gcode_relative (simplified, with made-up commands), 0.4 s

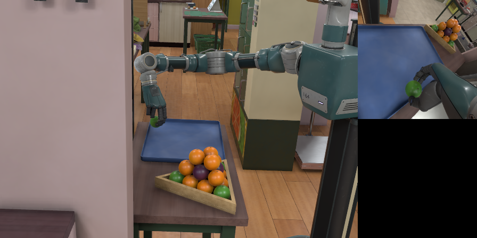R 545 -343 832, 3 -21 -98, -17 96 -21, 38, tips 15 20 124, 24 73 125, 7 72 125, -10 40 60, -21 40 54. Camera 973 1044 1419, -33 -87 -37, -94 34 3

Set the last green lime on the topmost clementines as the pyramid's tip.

G91 G1 X-6.6 Y85.1 Z35.3 A0.0 B0.0 C0.0 S23.3
M100 (ring) 0.1 1.2 -2.9
M100 (little) -0.4 1.5 -2.4
